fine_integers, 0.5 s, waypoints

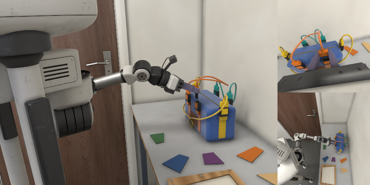R 752 -29 204, 75 -52 -41, -56 -83 2, 29. Base. Camera 1 -567 467, 62 73 -28, 75 -66 -6
75156,-2894,20449,22853,-6902,14737,2864,0,0,0

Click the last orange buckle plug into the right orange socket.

75458,-3166,19039,22862,-6898,14735,0,3,-9,-3
